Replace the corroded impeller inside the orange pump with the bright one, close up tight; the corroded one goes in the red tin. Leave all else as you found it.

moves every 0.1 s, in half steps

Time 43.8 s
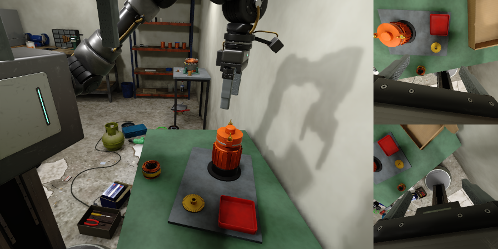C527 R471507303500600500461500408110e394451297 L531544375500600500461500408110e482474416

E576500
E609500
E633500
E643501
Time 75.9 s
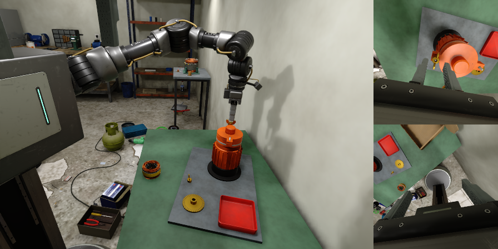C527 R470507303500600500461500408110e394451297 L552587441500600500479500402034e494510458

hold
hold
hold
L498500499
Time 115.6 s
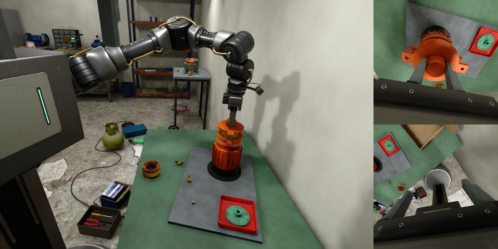C527 R471507303500600500461500408110e394451297 L548587426500600500479500402040e494508454

L498502499
L498508499
L500514500
L500514500
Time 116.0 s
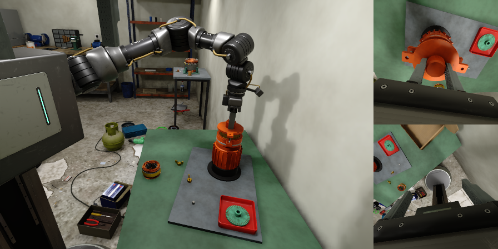C527 R471507303500600500461500408110e394451297 L548589426500600500479500402040e495509454

L498508499
hold
L498496499
hold
hold
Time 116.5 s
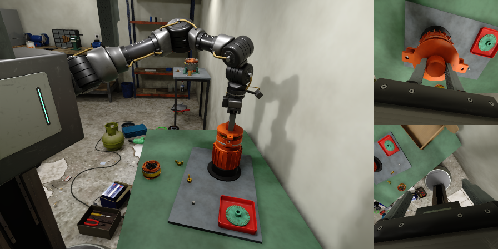C527 R471507303500600500461500408110e394451297 L548591426500600500479500402040e495510454

hold
L498508499
L498518499
L498520499
L498514499
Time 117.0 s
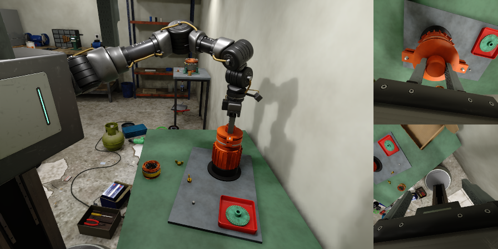C527 R471507303500600500461500408110e394451297 L548594426500600500479500402040e496511455

L498506499
hold
hold
hold
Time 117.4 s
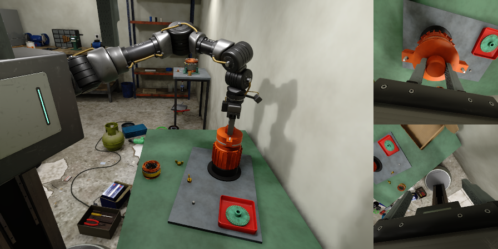C527 R471507303500600500461500408110e394451297 L548595426500600500479500402040e496512455

L500500500500500500515
hold
hold
hold
L500496500
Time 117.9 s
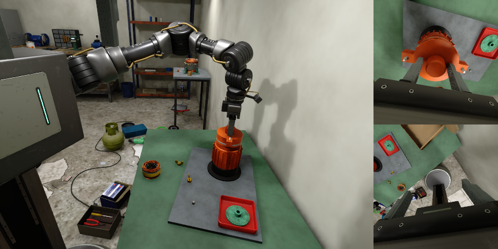C527 R470507303500600500461500408110e394451297 L548595426500600500479500402055e496512455

L498476499
L492456502500500500479
L457454509
L417466517e454484570
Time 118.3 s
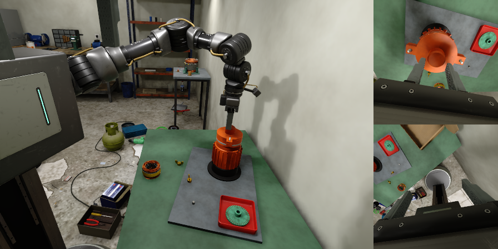C527 R471507303500600500461500408110e394451297 L544588427500600500479500402038e494509457

L384482524500502500500e437490593
L371494526e430492593
L367510528500504500500e432512590
L370524523e439530582
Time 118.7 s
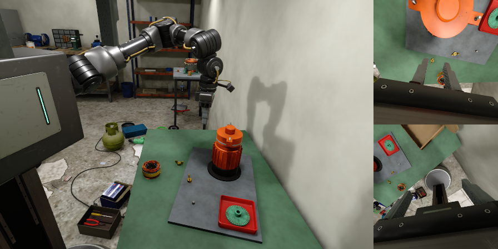C527 R470507303500600500461500408110e394451297 L520588432501600500477500403034e481508474

L383552521
L400578518501502503500
L422604515501504503500
L444618510499504502500
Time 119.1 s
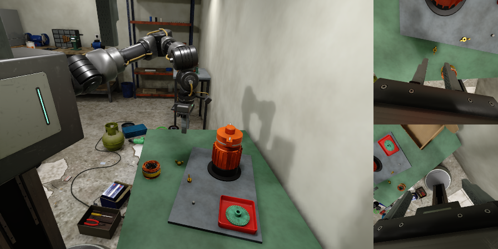C527 R470507303500600500461500408110e394451297 L502604435501600500475501403034e474520486

L462628507e504570512
L476628504499502502500e511574505
L489616503e513568501
L494602501e514562492
